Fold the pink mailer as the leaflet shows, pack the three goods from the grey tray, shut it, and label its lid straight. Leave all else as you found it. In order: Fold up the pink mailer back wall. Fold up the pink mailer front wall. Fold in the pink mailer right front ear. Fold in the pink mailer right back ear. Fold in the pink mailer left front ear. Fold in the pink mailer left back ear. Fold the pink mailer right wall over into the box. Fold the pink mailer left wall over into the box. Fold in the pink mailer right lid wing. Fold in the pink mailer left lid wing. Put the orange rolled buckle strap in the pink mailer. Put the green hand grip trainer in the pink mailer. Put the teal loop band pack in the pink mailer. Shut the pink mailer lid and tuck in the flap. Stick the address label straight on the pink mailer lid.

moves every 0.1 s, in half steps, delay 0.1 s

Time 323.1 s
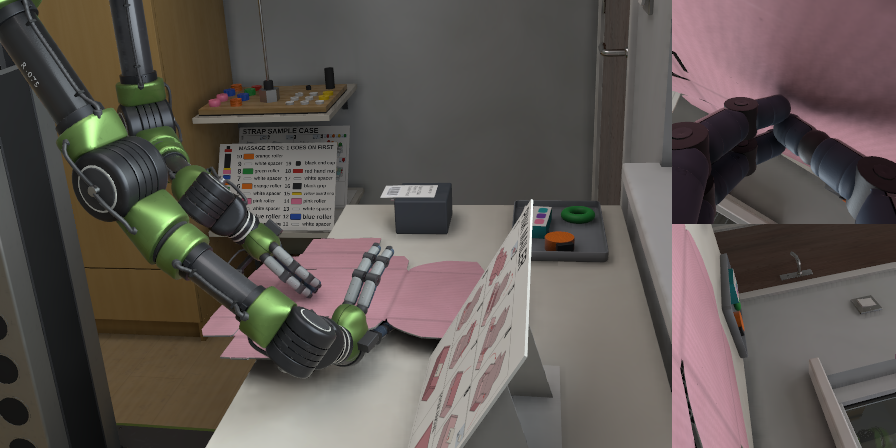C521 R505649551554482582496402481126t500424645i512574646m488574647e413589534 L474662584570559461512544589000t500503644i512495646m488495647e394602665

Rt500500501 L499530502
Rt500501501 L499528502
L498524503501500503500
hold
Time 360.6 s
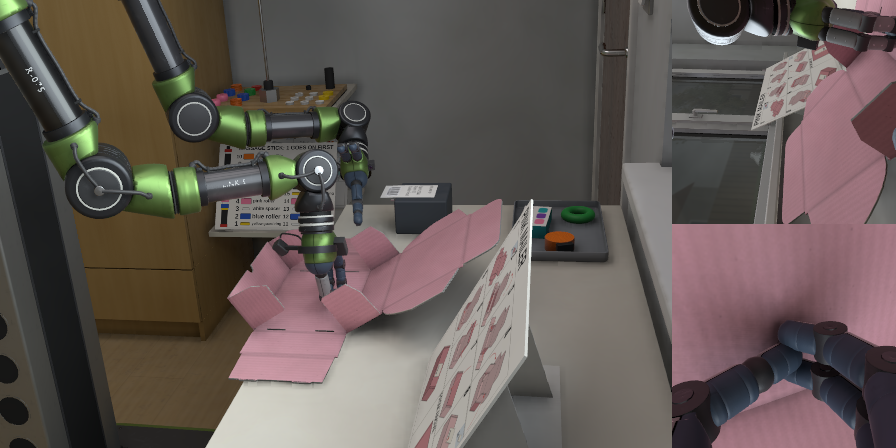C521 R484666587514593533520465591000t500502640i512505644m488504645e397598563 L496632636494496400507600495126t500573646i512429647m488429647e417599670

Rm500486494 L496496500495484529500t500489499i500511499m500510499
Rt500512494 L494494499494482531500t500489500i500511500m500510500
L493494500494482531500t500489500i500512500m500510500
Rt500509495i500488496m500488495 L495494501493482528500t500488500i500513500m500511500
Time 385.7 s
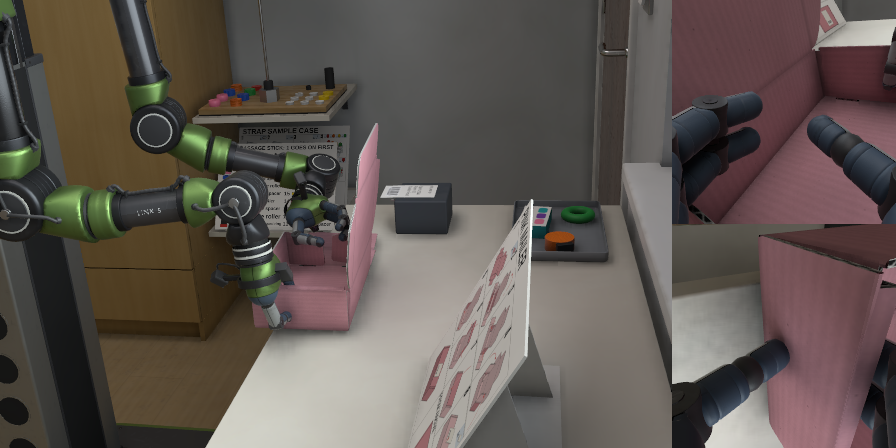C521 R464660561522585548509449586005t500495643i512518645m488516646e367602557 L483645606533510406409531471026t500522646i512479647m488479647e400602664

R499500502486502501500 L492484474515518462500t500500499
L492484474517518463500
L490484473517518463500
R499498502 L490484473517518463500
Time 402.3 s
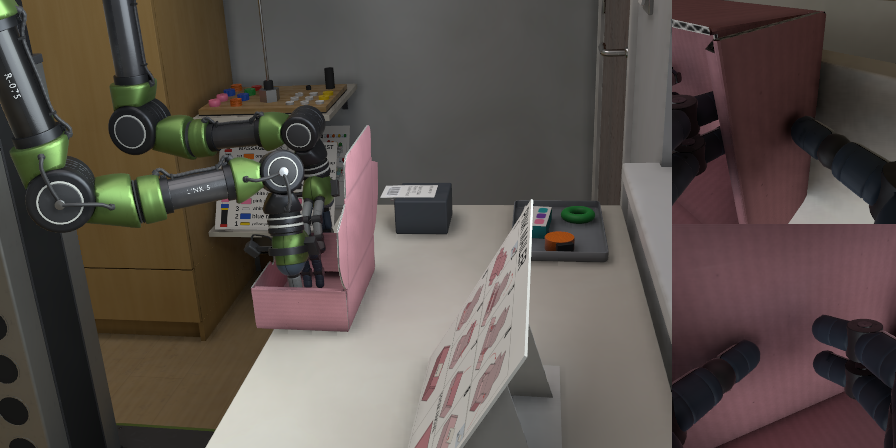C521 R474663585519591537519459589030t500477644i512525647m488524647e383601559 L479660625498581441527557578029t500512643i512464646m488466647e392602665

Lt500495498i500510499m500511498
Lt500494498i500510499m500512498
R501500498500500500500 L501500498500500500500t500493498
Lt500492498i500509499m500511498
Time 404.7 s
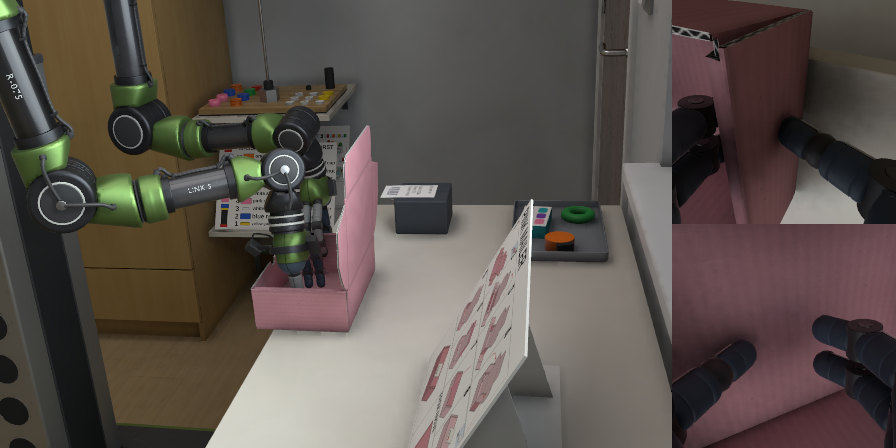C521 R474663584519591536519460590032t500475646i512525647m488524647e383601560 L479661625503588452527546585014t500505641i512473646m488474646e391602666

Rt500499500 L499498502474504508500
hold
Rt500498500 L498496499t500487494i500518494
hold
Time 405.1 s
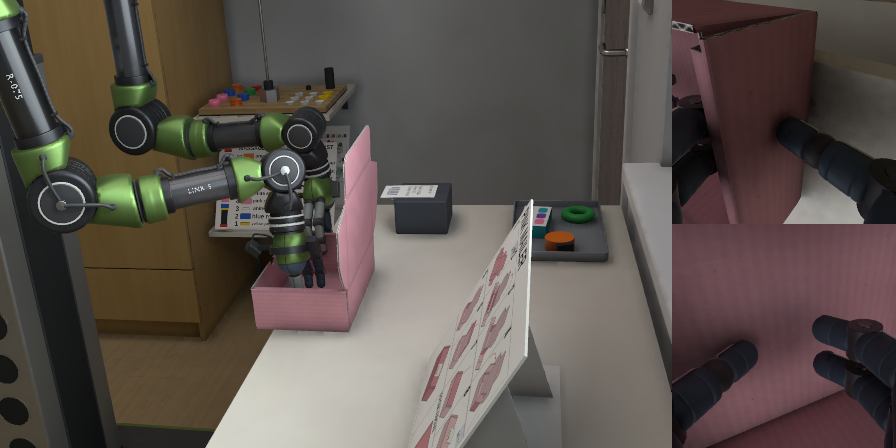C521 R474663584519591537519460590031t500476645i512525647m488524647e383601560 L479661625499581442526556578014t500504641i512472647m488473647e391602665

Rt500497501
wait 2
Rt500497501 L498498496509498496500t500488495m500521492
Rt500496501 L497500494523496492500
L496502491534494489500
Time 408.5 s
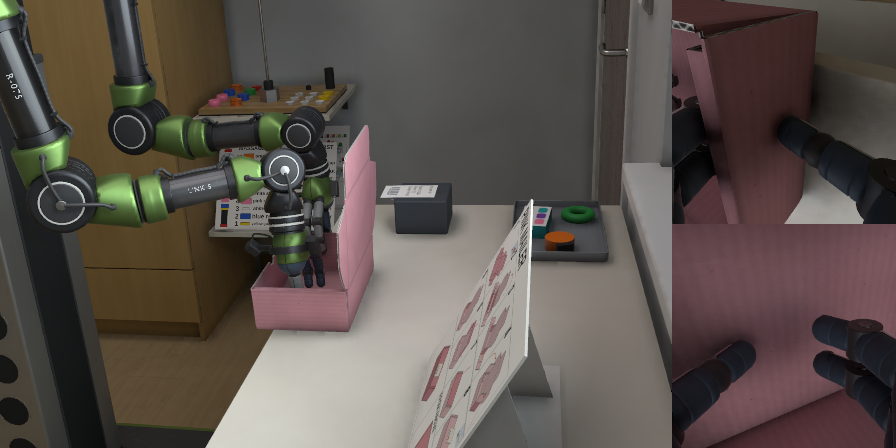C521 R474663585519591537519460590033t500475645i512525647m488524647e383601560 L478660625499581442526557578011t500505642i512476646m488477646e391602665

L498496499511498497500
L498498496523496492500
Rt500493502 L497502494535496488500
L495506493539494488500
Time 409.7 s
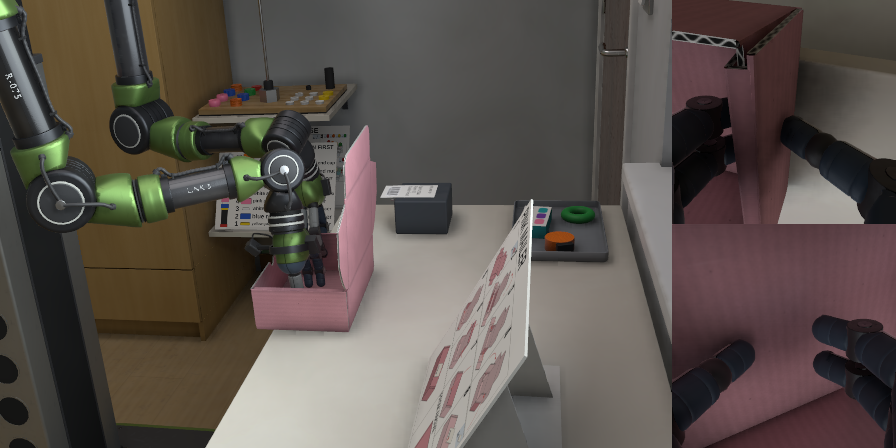C521 R474663585519591537519460590033t500474646i512525647m488524647e383601560 L478660625510595469526527593009t500505642i512478644m488479644e392602666

L500502504468506512500
L500500504468506512500t500486493i500512496
L500496504469504510500
L500494504473504507500t500488495m500516495
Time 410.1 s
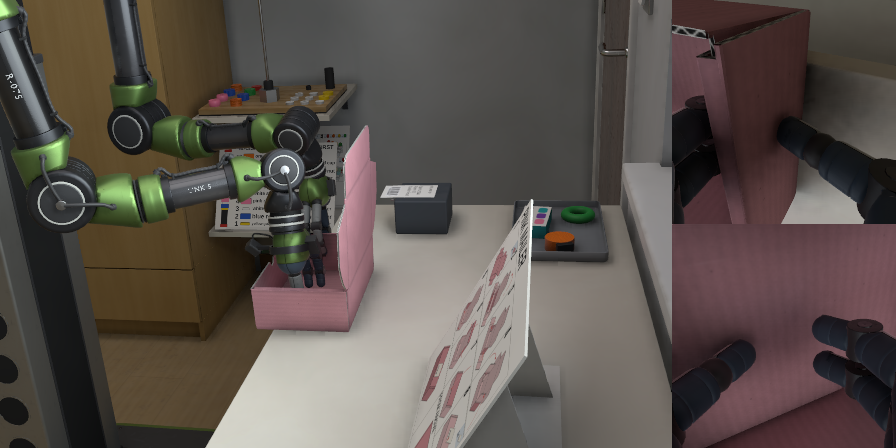C521 R474663585519591537519460590033t500475646i512525647m488524647e383601560 L478661625501586450527548583009t500504641i512477645m488478645e391602665

L499494502481502505500t500491496i500511496m500514495
Lt500493498i500509497m500513496
Lt500495499i500507498m500510497
hold
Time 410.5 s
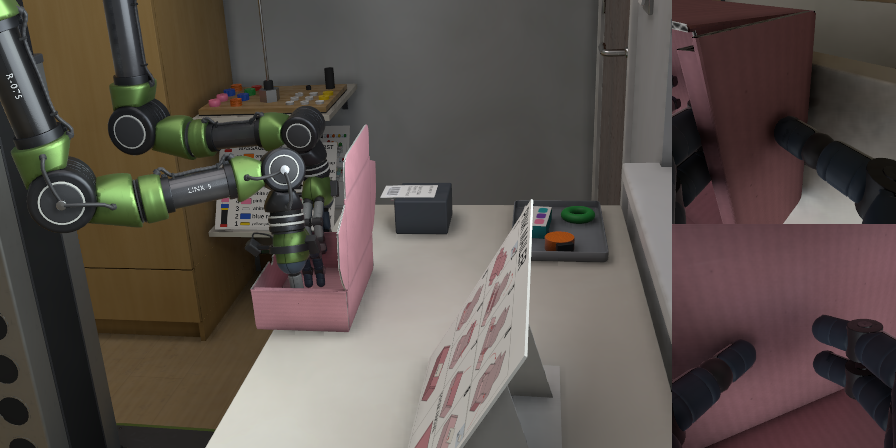C521 R474663584519591537519460590033t500475646i512525647m488524647e383601559 L478660625498581441526557578008t500504641i512478645m488479646e391602665

hold
hold
L497498498511498497500
L496498495526496492500
L497502494537494489500
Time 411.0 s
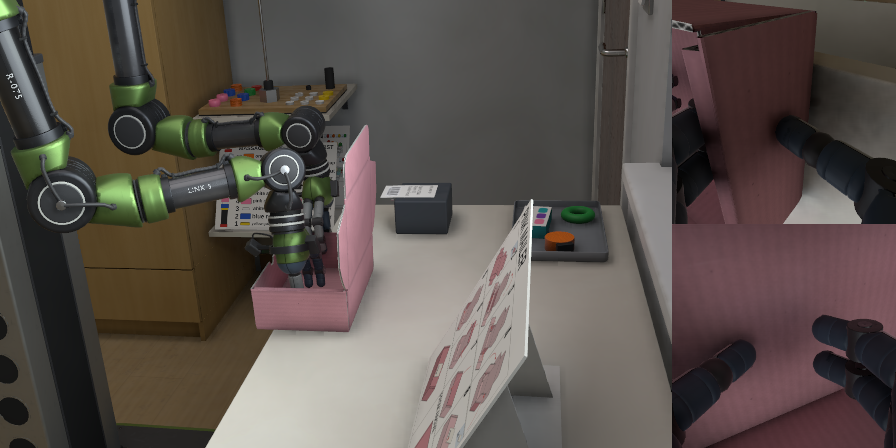C521 R474663585519591537519460590033t500475646i512525647m488524647e383601560 L478660625499582443526556579008t500504642i512478646m488479646e391602665

L496506491540494486500t500492496i500507497m500510496
L496510491542494487500t500489494i500508496m500511495
Rt500493501 L496512491541494489500t500487493i500509496m500513495
L498512492529494494500t500488494i500509497m500512496
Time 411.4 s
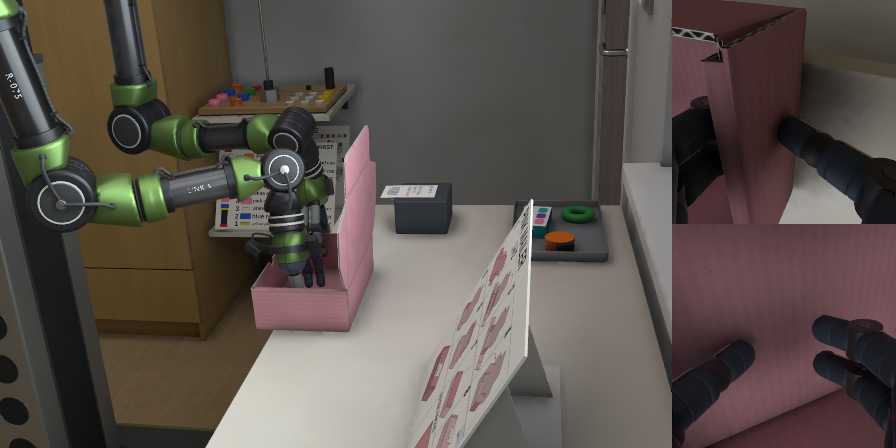C521 R474663585519591537519460590033t500474646i512525647m488524647e383601560 L478661625509594466527530592006t500504642i512480644m488481645e392602666

L499510495513498498500
L498508499494502503500
L498504499478504506500t500489495m500512496
Rt500494502 L499502502470504508500
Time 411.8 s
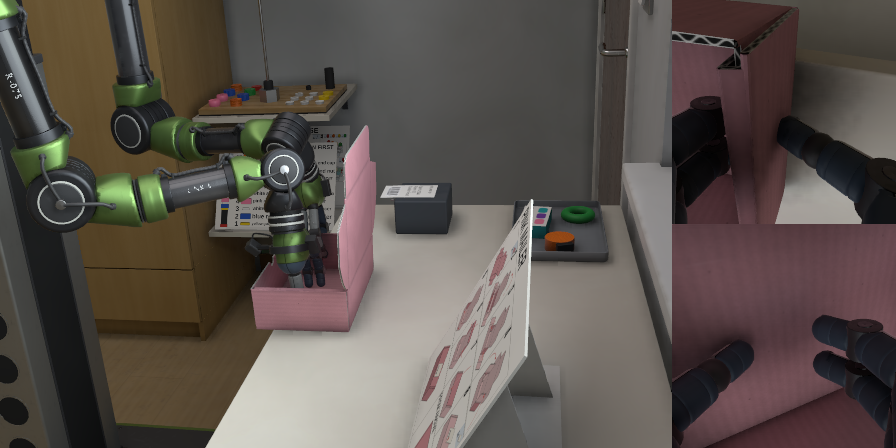C521 R474663585519591537519460590034t500474645i512525647m488524647e383601560 L478661625511596473526523594005t500503641i512480643m488481644e393602665

L499502502469506510500
L499500502469506510500
L499496502469506510500t500487494i500510497m500514495
L500496504469504510500
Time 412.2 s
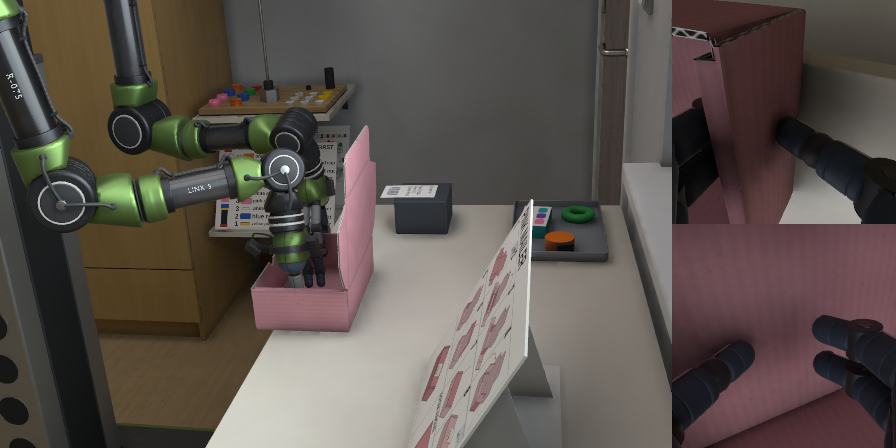C521 R474663585519591537519460590033t500474646i512525647m488524647e383601560 L478661625504590456527541587004t500503641i512481644m488482645e391602666

L500494504472504509500i500511496
L499494502481502505500t500488495i500512495m500516494
L499494502489502503500t500494498i500509496m500512495
Lt500495499i500508496
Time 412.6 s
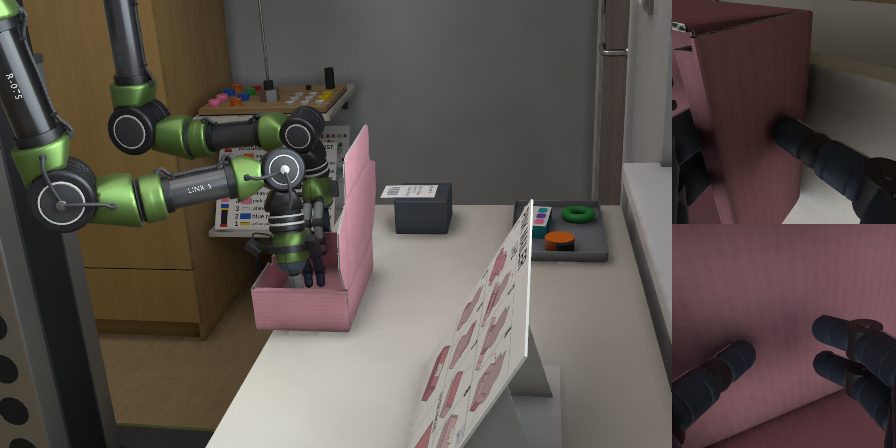C521 R474663584519591537519460590033t500475646i512525647m488524647e383601559 L478660625499582443526555579005t500502641i512479645m488480646e391602665

Lm500512495
hold
hold
hold
R502474508506500497500 L498496499503498499500
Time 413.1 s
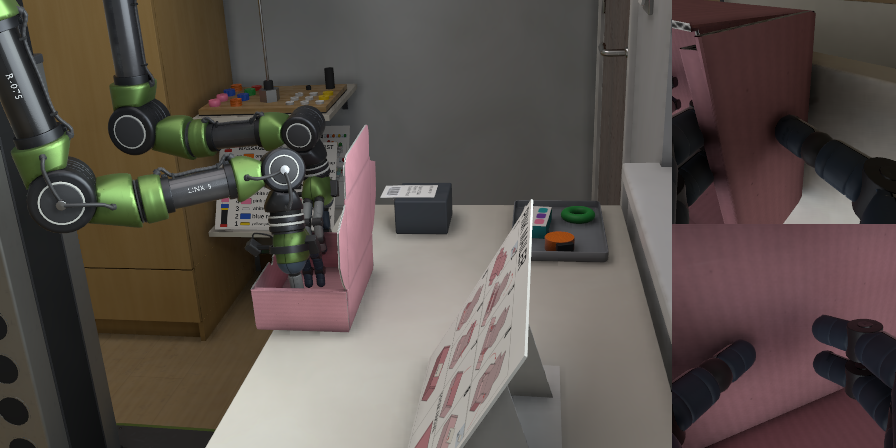C521 R474663584519591537519460590033t500475646i512525647m488524647e383601559 L478660625498581442526556578007t500504643i512479645m488480646e391602665

R507444516513502494500 L498494499508496498500
R516426528522504490500 L497494498512496495500
R522428538530506487500t500502499 L497496498513496494500
R528436544536506486500t500505499 L495500497515498495500t500492497i500509497m500512495
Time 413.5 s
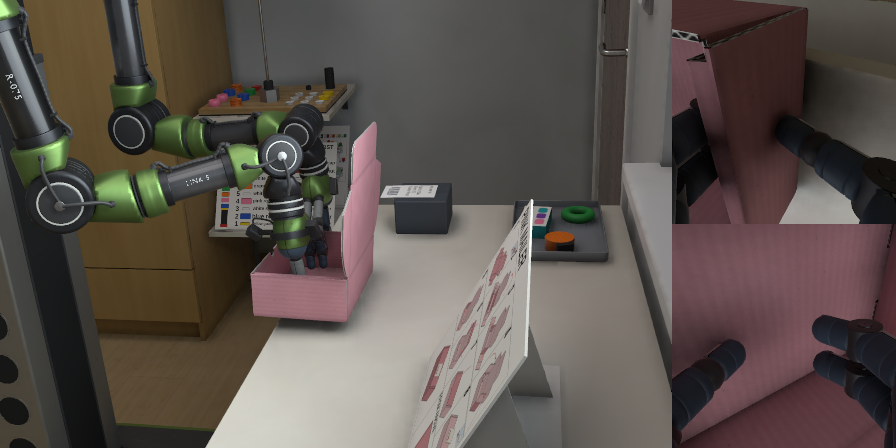C521 R476654588523587544518451585039t500468647i512525647m488524647e382601559 L478659625501585447526551582006t500504643i512480644m488481646e391602665

R530440548537506484500t500506499 L498500496515498495500
R531442550538506483500t500504499
R533444556540506484500
R535452567539504485500
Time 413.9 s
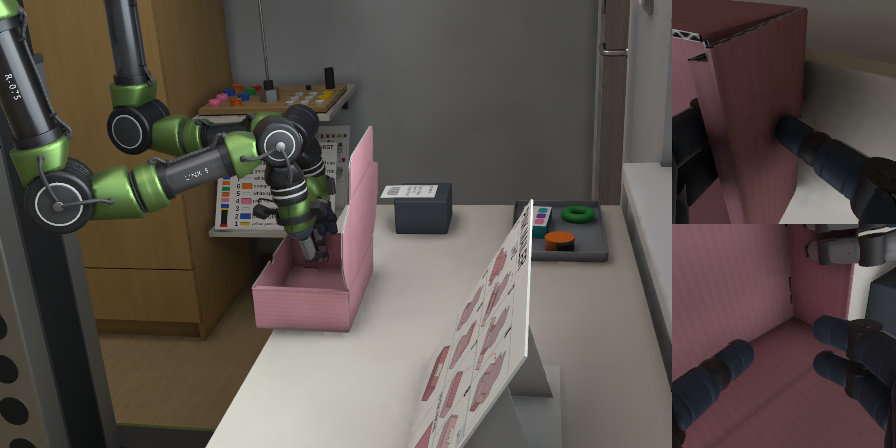C521 R482643597533572561516432572033t500474646i512525647m488524647e383601559 L478660625504588453526544586005t500503643i512480644m488481646e391602666

R539460580538504487500
R541468593537502489500
R543470597536502490500
R538482591530502492500
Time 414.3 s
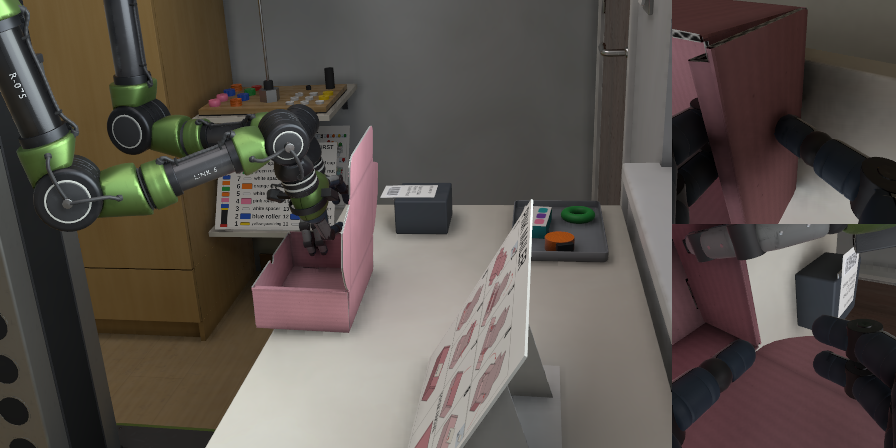C521 R490635612539553575511416554033t500474646i512525647m488524647e385601560 L478660625504588453526544586005t500503643i512480644m488481646e391602666

R532492581524500495500
R521504560514500496500
R514508540
R505514519
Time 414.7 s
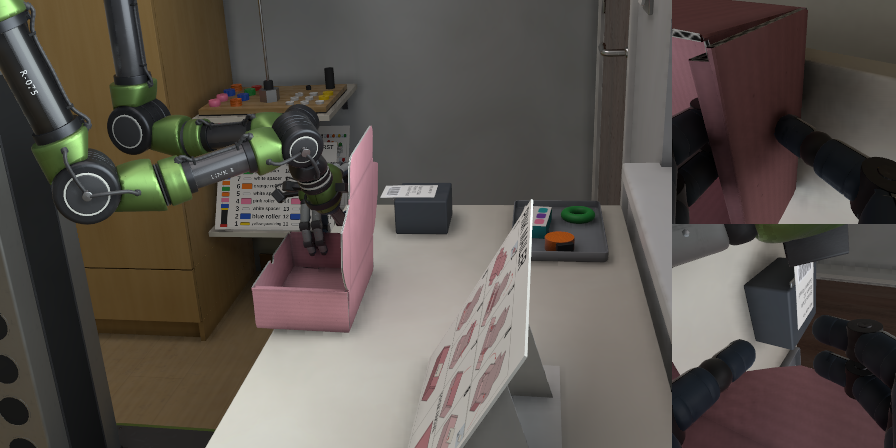C521 R496634626541542581509410542033t500474646i512525647m488524647e391599563 L478660625504588453526544586005t500503643i512480644m488481646e391602666

R502518508
R499520502
R497522501 L498500499501500498500
R498524499 L498504499509498496500
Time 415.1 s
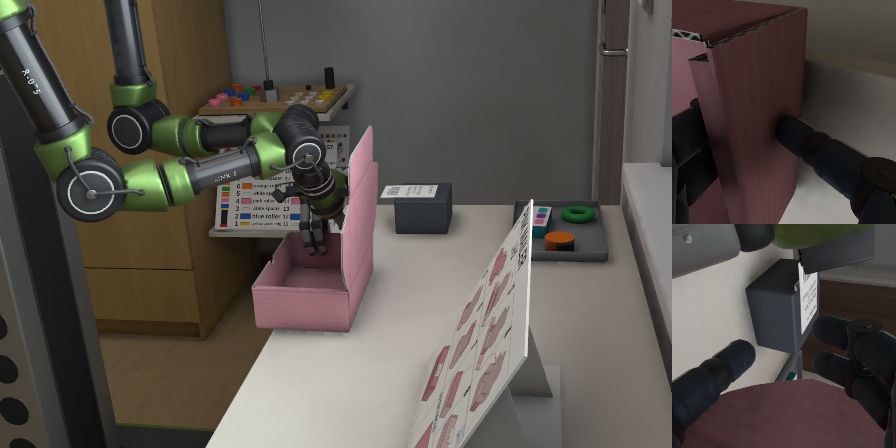C521 R496637627541542581509410542033t500474646i512525647m488524647e392599563 L478660625504588453526544586005t500503643i512480644m488481646e391602666

R498524499 L498510496517496494500
R498524499 L496512495522496494500
R498520499 L496514495522496494500t500492497i500509498m500513495
R498514499 L496518495516498496500t500490495i500510497m500515494
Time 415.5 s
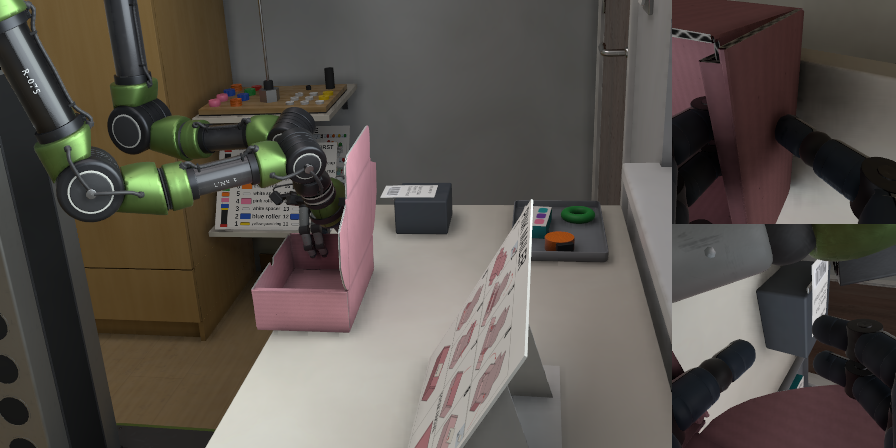C521 R496642627541542581508410542032t500475645i512525647m488524647e393599563 L478661625508592463526534590005t500503643i512480644m488481645e391602666

L498518496510498499500t500488494i500512496m500517493
L498518496506500501500t500484491i500511497m500515495
R499504502t500495501 L498514496
R499492502t500494501 L498512496499500502500
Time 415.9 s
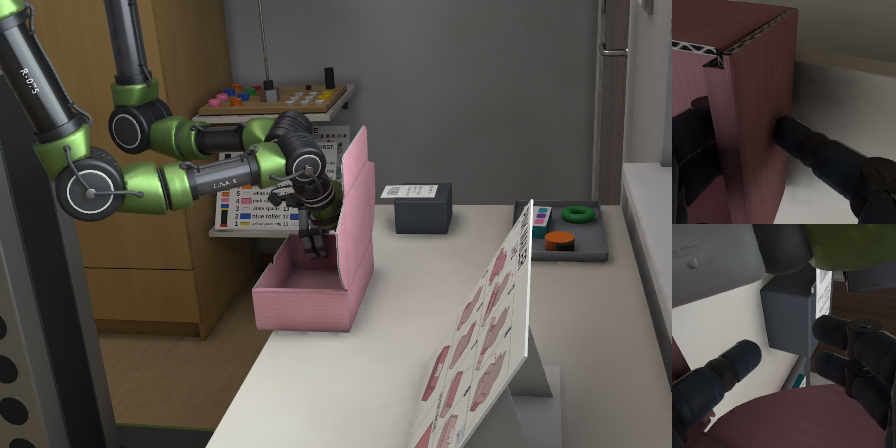C521 R496642627542542580509410543029t500478645i512525647m488524647e393599564 L478661625510594469526528593003t500501641i512480644m488481645e392602666

R499478502 L498510496496500502500
R499466502t500495501 L497504498494502503500
R498458499t500499500 L497500498494502503500
R498458499t500501500 L498500496495502501500
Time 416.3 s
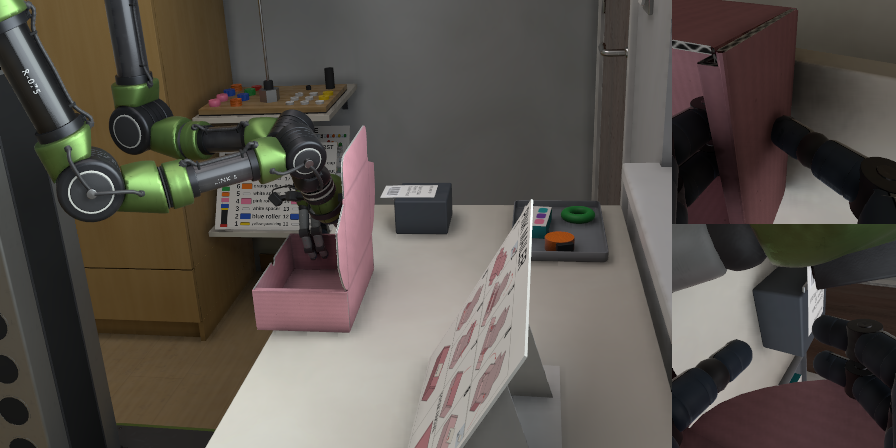C521 R496639628541542581509410542035t500472646i512525647m488524647e393599564 L478661625509594466526531592003t500501641i512480645m488480645e392602666

R495462493t500502500
R481466466
R466470439
R469480445 Lt500488494i500512496m500515495
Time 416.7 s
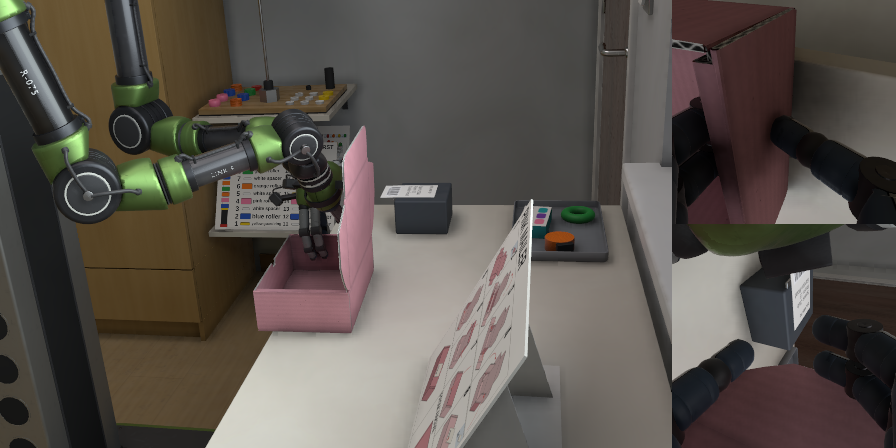C521 R495632624542542581509410542034t500474646i512525647m488524647e391599563 L478661624508593464526533591003t500500641i512479645m488480646e391602666

R481490468 Lt500487492i500514495m500517494
hold
Lt500486492
hold
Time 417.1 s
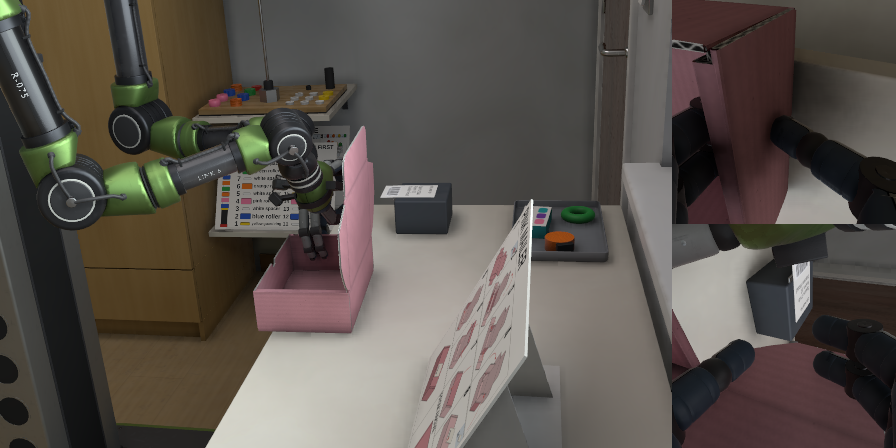C521 R492630618541542581509410542033t500474646i512525647m488524647e387601560 L478661624508593464526533591003t500500641i512479645m488480646e391602666

R496498495t500497500i500504500m500504500 Lt500490495i500510497m500513496
R481498461t500488500i500512500m500512500 Lt500497498i500504499m500504499
R464496422503500499500t500484500i500516500m500516500 Lt500501500i500499500m500499500
R454498392508500498500 L498496496503496499500t500502500i500498500m500498500
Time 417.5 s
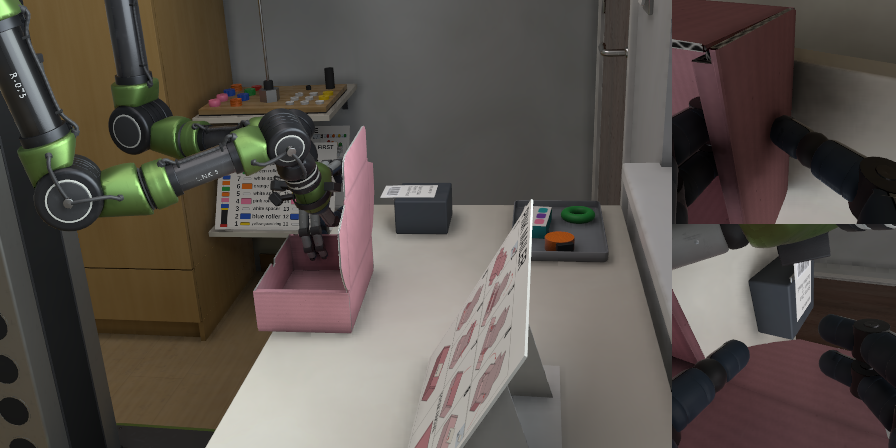C521 R490630615541542581509410542046t500468646i512531647m488530647e386601560 L478661624508593464526533591005t500501641i512478645m488479646e391602666

R451500381513498498500 L496490491505492499500t500503500i500497500m500497500
R451502381515498497500 L495482485510488499500t500504500i500496500m500496500
R453502381516498496500 L497472482510488499500t500520502i500492500m500493500
R452504382516498496500 L500446488508492502500t500523503i500494501m500495500
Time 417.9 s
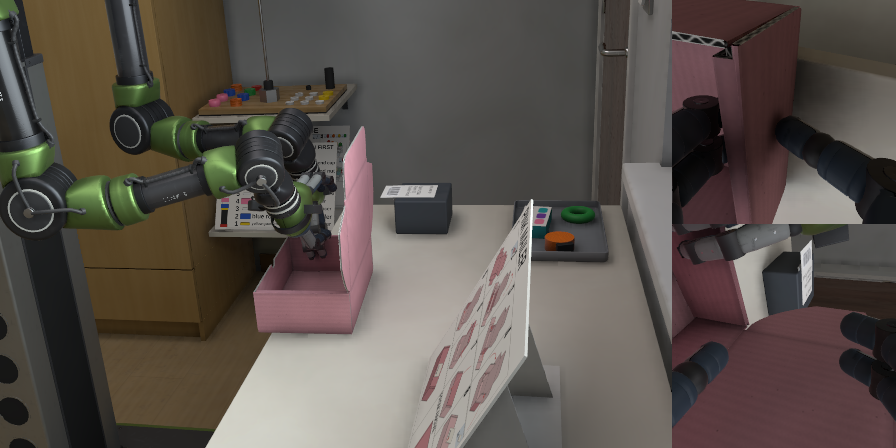C521 R482630594541535584507407535065t500458646i512540647m488540647e375602556 L478659623510594468522529593013t500505642i512475646m488475646e392602666

R453504381516498496500 L503418495503498506500t500518503i500498501m500498500
R452504382518498497500 L504402498t500508502i500502501m500502500
R455504382518498497500 L506408490498500503500i500505500m500504500
R466504383519498499500 L511444453493500505500
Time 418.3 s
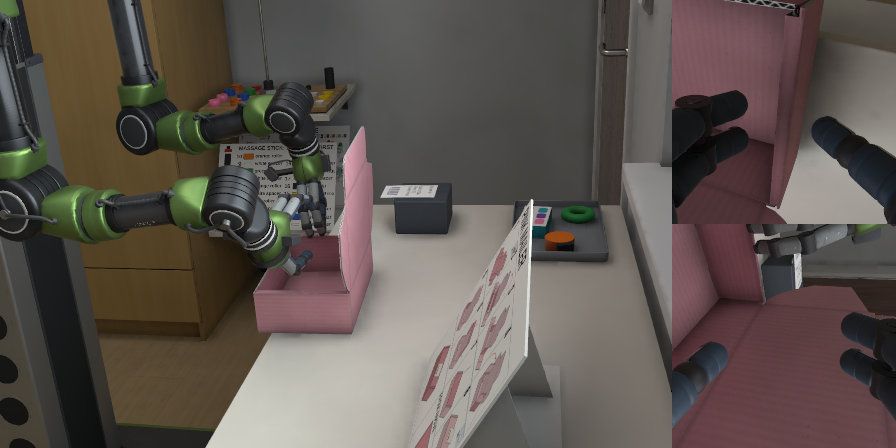C521 R472631570541523588504403523065t500458646i512541647m488540647e370602557 L479643621509595471519527594035t500525645i512472647m488473646e397602663

R481502385520498505500 L519480414485502505500i500503500
R511498389524496511500 L525508389482502508500
R541494392526496519500 L526524388482502508500
R560492396527494525500 L518550413487502506500
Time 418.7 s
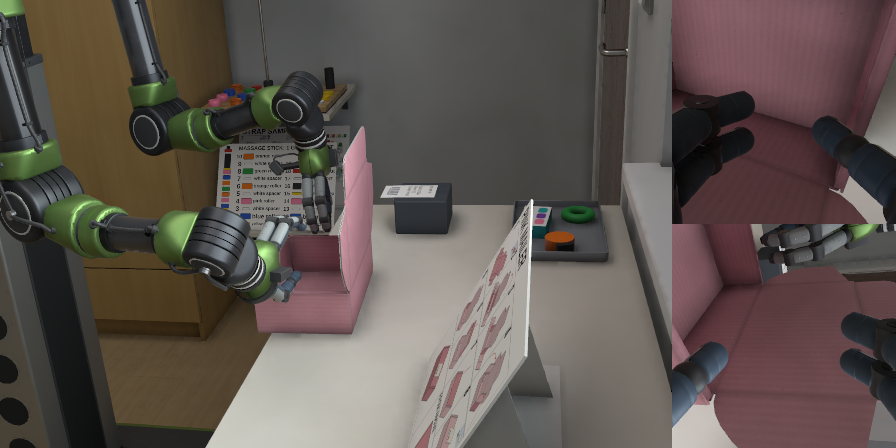C521 R471631552539514591507401512066t500458646i512541647m488540647e376602553 L482642607505593463518535592033t500525645i512475646m488475646e404601658

R569494401528494528500 L510576446491502504500
R577494419524496526500 L501584478
R584494447518496522500 L499572495
R584496495507498516500 L497544501
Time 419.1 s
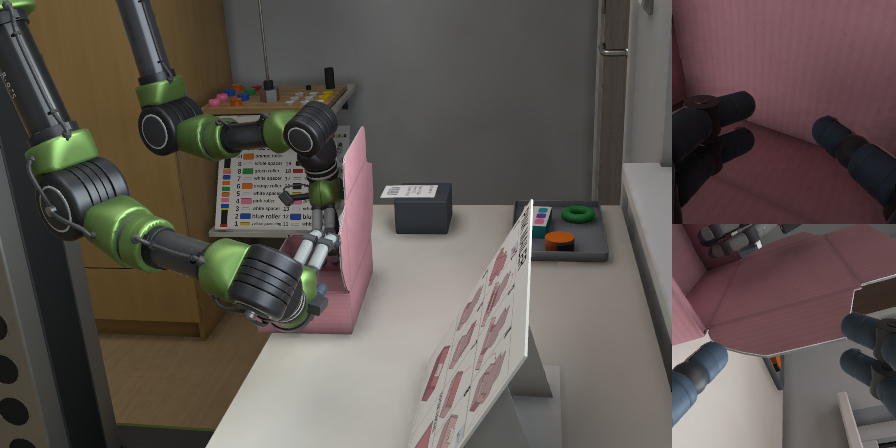C521 R484630535535503594523403495066t500458646i512541647m488540647e398595535 L484654596502591459518540590033t500525645i512475646m488476646e409600654

R577496538 L498520503
R553498568495500504500
R531498571
R509498552
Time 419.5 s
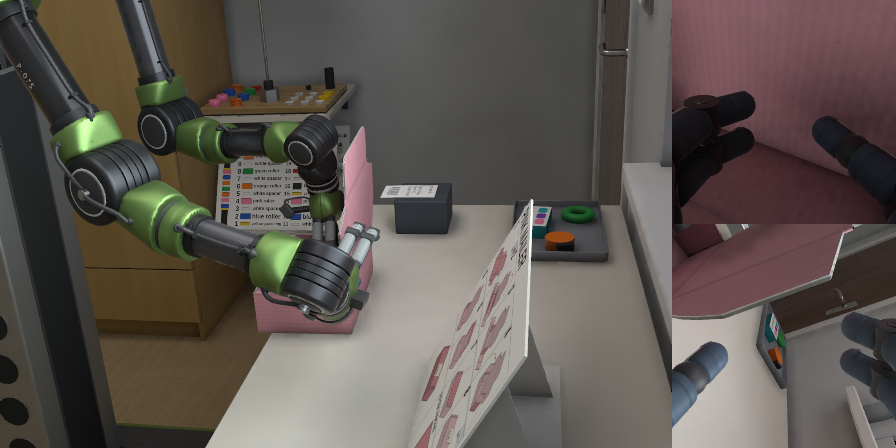C521 R497629541533504594528404494066t500458646i512541647m488540647e411589530 L484658597502591458518541589033t500525645i512475646m488476646e409601654

hold
R499498506500500500500
hold
hold
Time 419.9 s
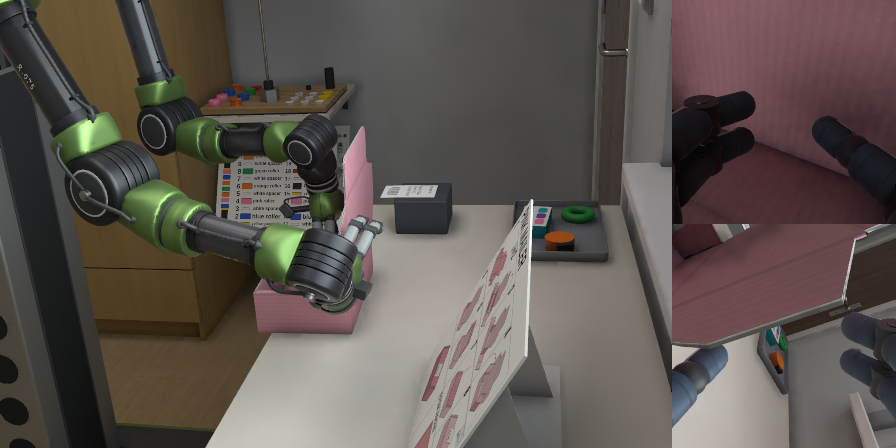C521 R498629546533505594528404495066t500458646i512541647m488540647e410590534 L484658597502591458518541589033t500525645i512475646m488476646e409601654

hold
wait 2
L501500503
R498498503
hold
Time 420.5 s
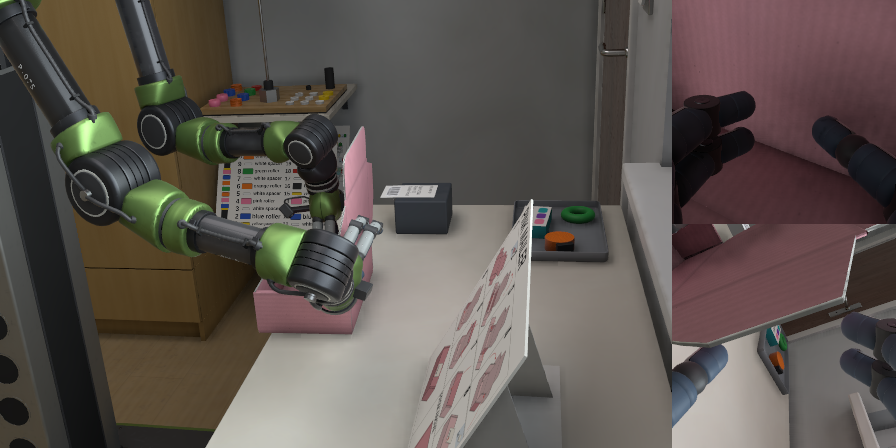C521 R498629546533505594529404495066t500458646i512541647m488540647e411590534 L484658597502591458518541589033t500525645i512475646m488476646e409601654

hold
hold
R500498500 L496516500500498500500
R501498498500498500500 L495534497
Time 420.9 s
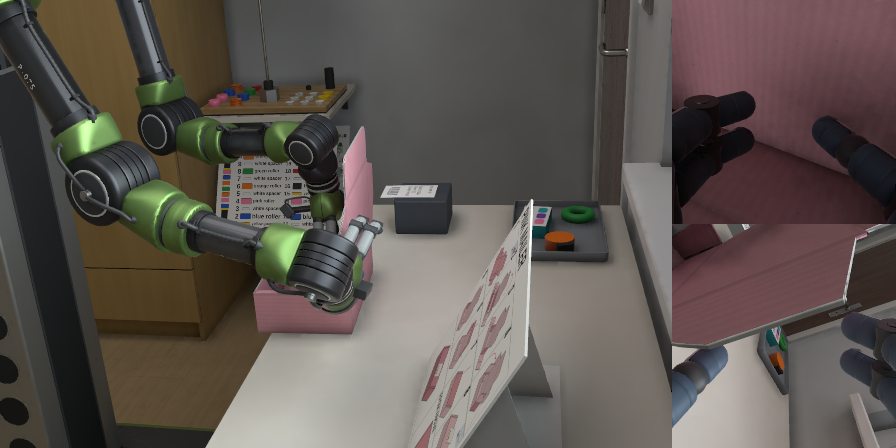C521 R498629546533505594529404495066t500458646i512541647m488540647e411590534 L484658597502591458518541589033t500525645i512475646m488476646e409601654

R502498497 L495548497
R496498500 L498546499
R471498502503506506500 L497534501
R449502505508514514500 L496528500499498502500t500507502
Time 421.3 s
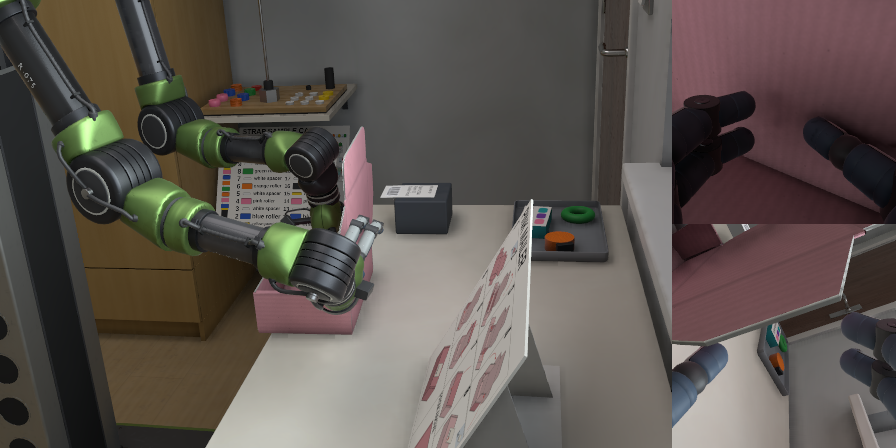C521 R498629545533505594529404495066t500458646i512541647m488540647e412589533 L484664597503591459518540590025t500517642i512475646m488476646e409600654

R440506507513522521500 Lt500513505
R448508509517526526500 Lt500517506
R457510514521528528500 Lt500520507
R463510520522528529500 Lt500523507
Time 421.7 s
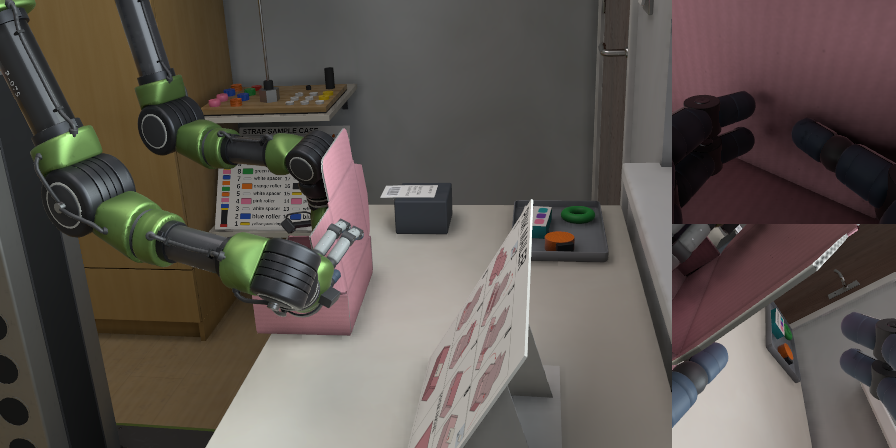C521 R488630546547502588541411481065t500458646i512541647m488540647e398596539 L484665596503591459517540590021t500513641i512475646m488476646e409600654

R468510528522528529500 Lt500526508
R476508534524526530500t500499499 Lt500528508
R486508540526524531500 Lt500530507
R497508545526520531500t500497500 Lt500532507
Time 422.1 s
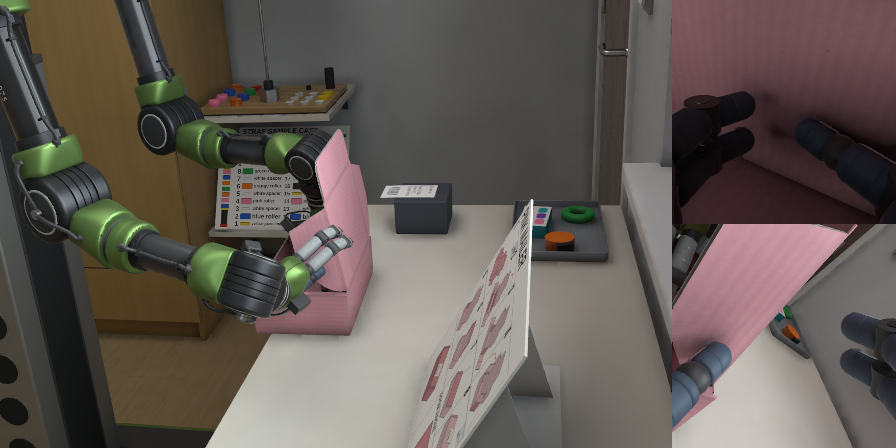C521 R484632550559500580550421464063t500460645i512541647m488540647e390599544 L484665596503591458517541590023t500515642i512475646m488476646e410600654

R511506548523514527500t500496500 Lt500533506
R525502549516508521500 Lt500534506
R534496550502498504500t500496500 L497524505t500534505
R539492548491490488500 Lt500535504
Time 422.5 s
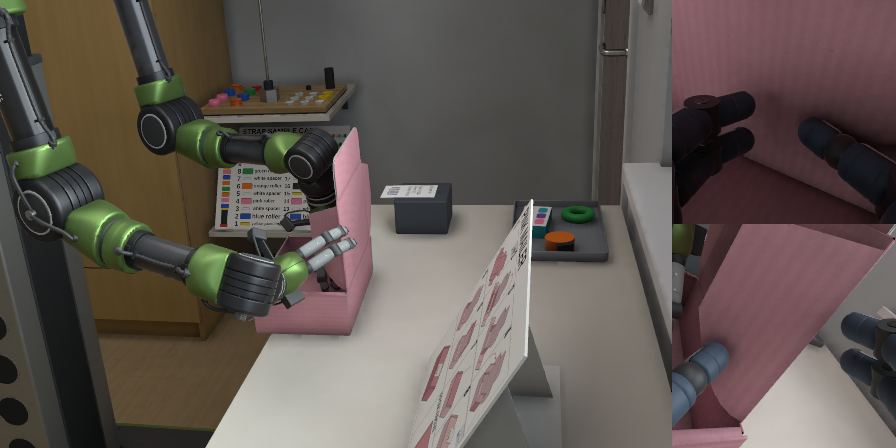C521 R486632559565500576557434451066t500458645i512541647m488540647e387600548 L484664596503591458517541590024t500517643i512475646m488476646e410600653

R537490540480486475500 Lt500536504
R530488531477484468500t500499501 Lt500537504
R522490522474484464500 Lt500538503
R520490518474484464500 Lt500539503
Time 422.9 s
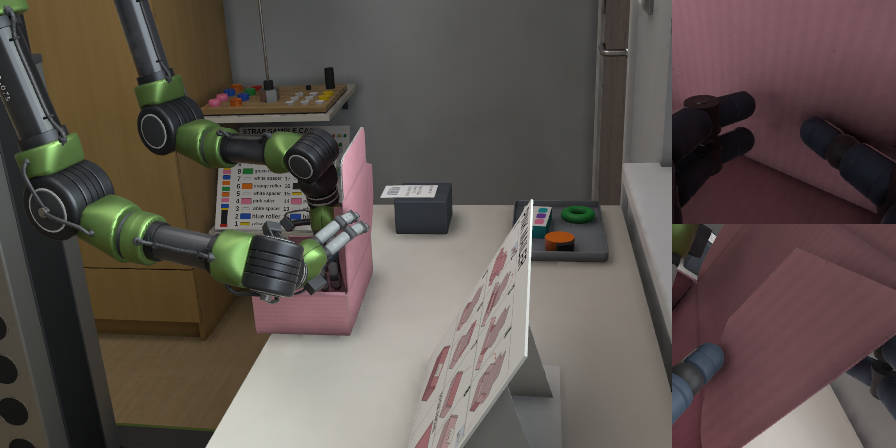C521 R491631564559500581550422463068t500455645i512541647m488540647e390600547 L484664595503591458517541590025t500518643i512475646m488476646e410600653

R516492516475484463500i500499500m500499500 Lt500539503
R514492515477484464500t500505500i500496500m500497500 Lt500539503
R512494511477486464500t500509499i500494499m500494499 Lt500539503
R517494507479490465500t500513499i500491499m500492499
